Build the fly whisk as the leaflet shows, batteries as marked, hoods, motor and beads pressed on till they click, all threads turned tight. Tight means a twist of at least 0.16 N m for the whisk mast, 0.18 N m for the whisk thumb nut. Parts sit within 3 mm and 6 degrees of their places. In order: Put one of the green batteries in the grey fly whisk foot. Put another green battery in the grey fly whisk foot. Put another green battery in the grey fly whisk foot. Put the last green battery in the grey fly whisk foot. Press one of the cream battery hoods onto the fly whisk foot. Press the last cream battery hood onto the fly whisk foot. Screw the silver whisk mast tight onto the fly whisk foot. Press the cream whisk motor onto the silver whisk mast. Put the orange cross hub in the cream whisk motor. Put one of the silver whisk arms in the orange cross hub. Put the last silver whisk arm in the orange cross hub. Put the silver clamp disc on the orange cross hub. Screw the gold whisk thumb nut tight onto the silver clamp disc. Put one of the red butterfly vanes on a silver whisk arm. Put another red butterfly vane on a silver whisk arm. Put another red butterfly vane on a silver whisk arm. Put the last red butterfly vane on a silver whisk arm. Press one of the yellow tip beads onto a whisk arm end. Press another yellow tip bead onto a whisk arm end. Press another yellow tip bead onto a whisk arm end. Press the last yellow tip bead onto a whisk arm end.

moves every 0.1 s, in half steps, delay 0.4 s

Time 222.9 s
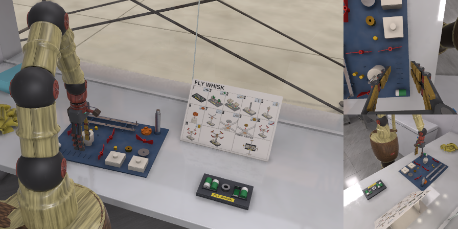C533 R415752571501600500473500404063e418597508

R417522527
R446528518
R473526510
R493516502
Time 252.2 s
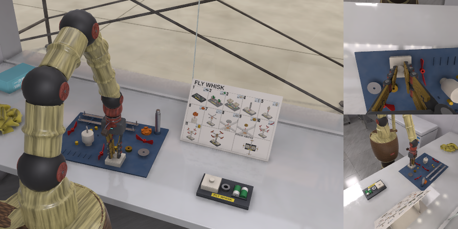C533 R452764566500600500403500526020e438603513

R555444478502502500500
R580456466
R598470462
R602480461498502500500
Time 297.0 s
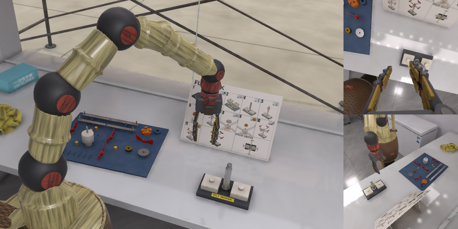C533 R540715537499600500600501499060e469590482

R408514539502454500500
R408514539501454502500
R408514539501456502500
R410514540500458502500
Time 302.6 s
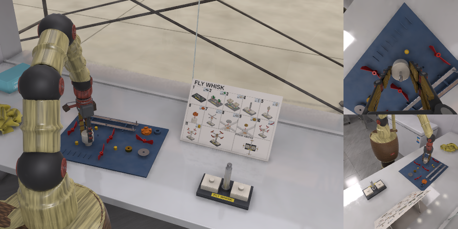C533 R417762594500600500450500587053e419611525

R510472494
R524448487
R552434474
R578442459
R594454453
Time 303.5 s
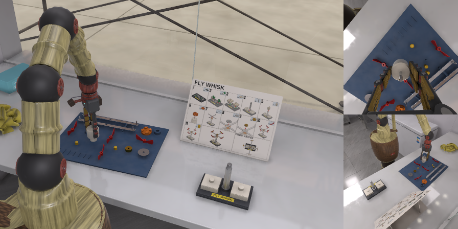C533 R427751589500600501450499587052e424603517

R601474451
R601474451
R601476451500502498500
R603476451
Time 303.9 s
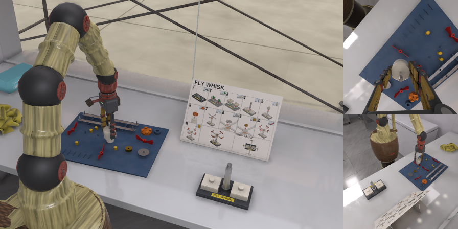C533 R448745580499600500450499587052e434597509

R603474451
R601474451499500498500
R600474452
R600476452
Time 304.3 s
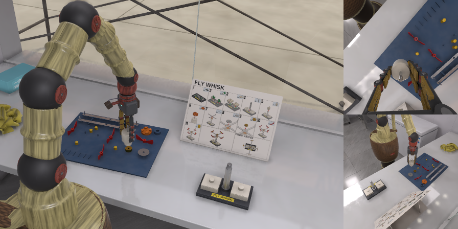C533 R469741570499600501451499587052e443593502

R603476451
R603474451499502498500
R602472453
R598474452
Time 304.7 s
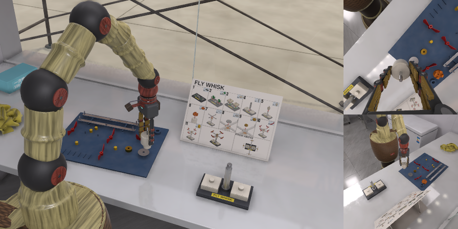C533 R490736560499600501451499587052e451591495

R598476452
R600476452
R600474452
R598474452
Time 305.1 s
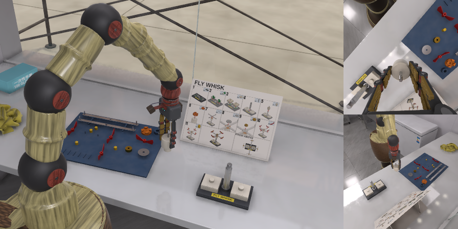C533 R511731550499600501452499587052e459591490

R598474452
R598474452
R596476453499502496500
R591478456
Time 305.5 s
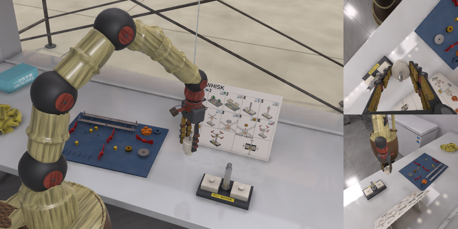C533 R532727540499600501452499587052e468592485

R582486460
R561494470
R536502480
R515504491500500498500
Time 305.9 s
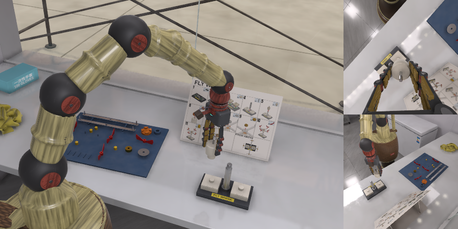C533 R553722530500600501452499588052e478595482

R502502499
hold
R496498499
hold
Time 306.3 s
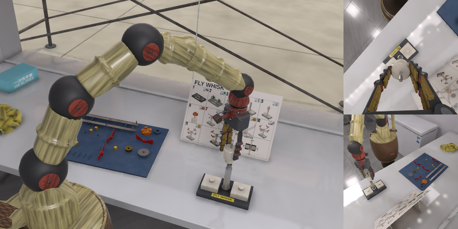C533 R567722524500600500452500588052e485599480

hold
hold
hold
R494494499
R494494501
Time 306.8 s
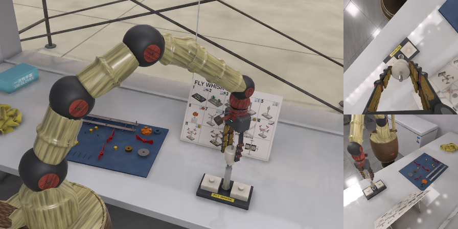C533 R568723524501600501452500588052e486600480

hold
R496496499
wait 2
R496504499
R498512500500500502500
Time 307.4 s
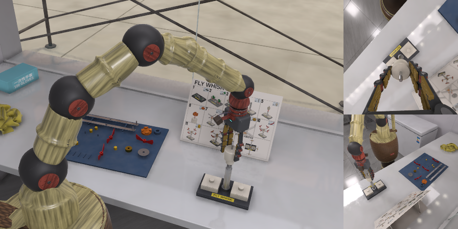C533 R568723524501600501452500588052e486600480

R498514500
R500506500
R496500499
hold
hold
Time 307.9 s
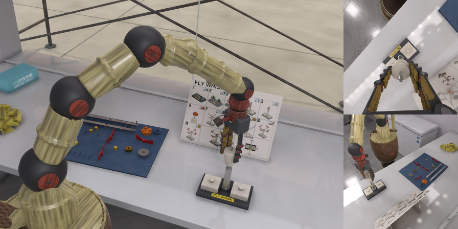C533 R567725524500600500452500588052e486601480

R496506499
R496518499
R496520499
R496516499
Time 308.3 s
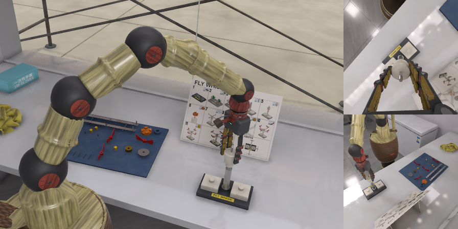C533 R568726524500600501452500588052e487601480

R496512499
R496514499
R496518499
R496524499
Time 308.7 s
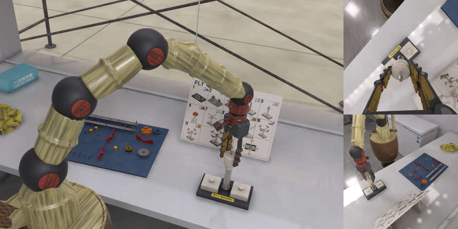C533 R568730524500600500452500588052e488603481

hold
hold
R495514497
R495506497
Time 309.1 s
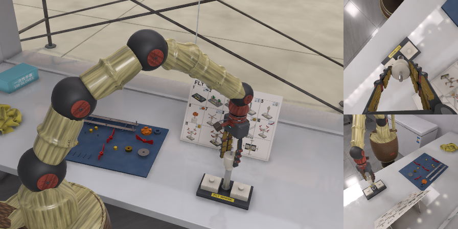C533 R568730524500600500452500588052e489604482

R495498497
R494490499
hold
hold
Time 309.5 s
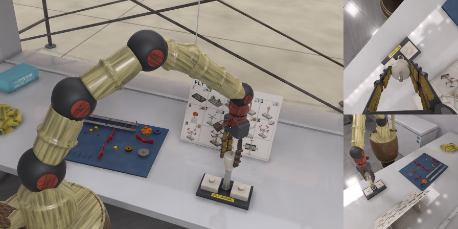C533 R568730524500600501452500588052e489604482

R495490497500500500511
hold
hold
hold
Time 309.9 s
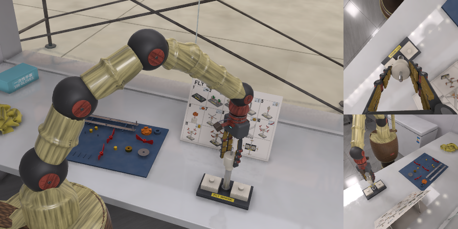C533 R568730524500600500452500588052e488603481

hold
hold
hold
hold
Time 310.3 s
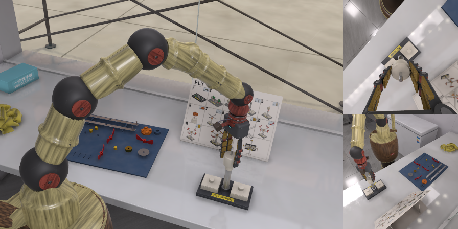C533 R568730524500600500452500588056e488603481

hold
hold
R496474499
R496452501
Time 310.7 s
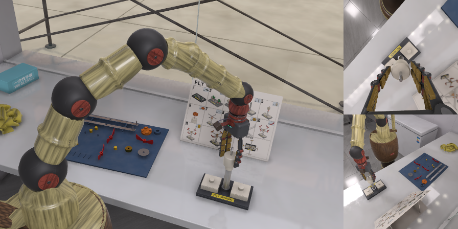C533 R568730524500600500452500588063e488603481

R490426506
R480416516
R462420538
R444442560500502500500
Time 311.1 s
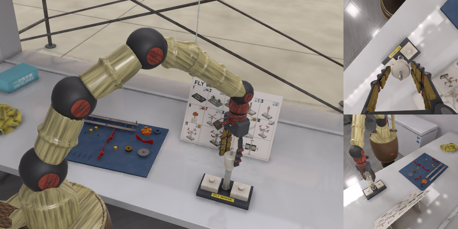C533 R568727524500600500452500588063e488602481

R430474574
R427498579
R427518579500502502500
R429526579
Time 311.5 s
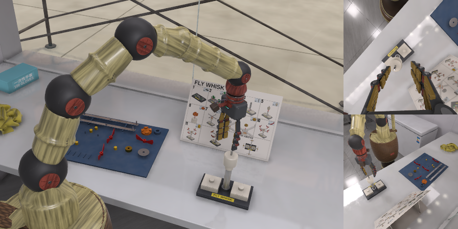C533 R562711530501600501452500588063e481596480

R428530577502502500500
R428530577
R428530577502502500500
R428532577
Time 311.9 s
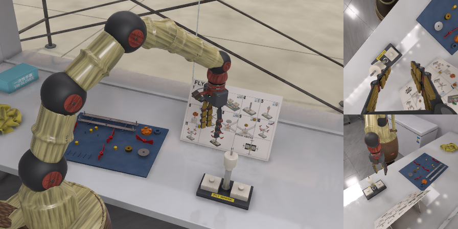C533 R548712547500600500454501589063e474594486

R430532577
R430530577502502500500
R430530576
R428530575
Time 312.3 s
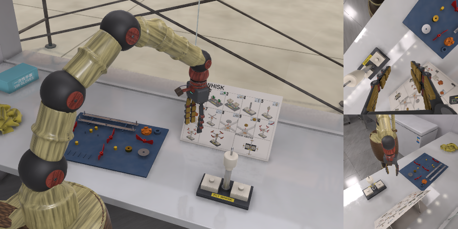C533 R533720563500600500455501589063e469597495

R428532577
R430530577502502500500
R430532577
R432532576502502500500
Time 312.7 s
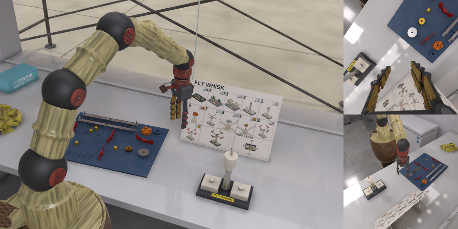C533 R518727580500600499456501590063e465601505

R432536576
R432540574502502500500
R435548571
R441554566
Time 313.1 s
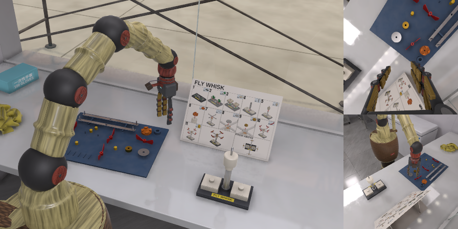C533 R503734597500600499457501590063e460608516

R452564554
R463568540
R480558522
R492538508504502501500
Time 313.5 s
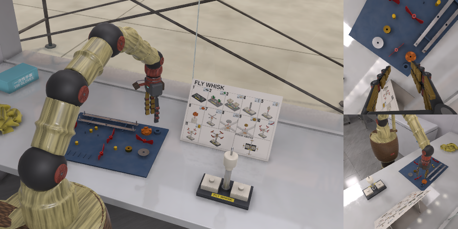C533 R489744613501600499458501591063e455618527

R500518500
R503508497502500500500
hold
hold
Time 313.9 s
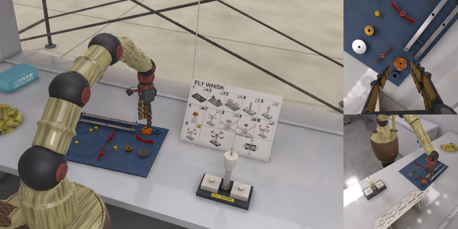C533 R482758621500600499458501591063e452629536

R500496498
hold
hold
hold
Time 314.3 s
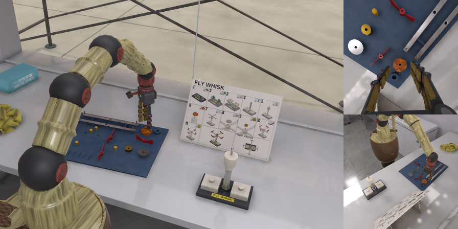C533 R482760621500600500458500591063e453631537

R503496497
R505498495
hold
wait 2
R499516496
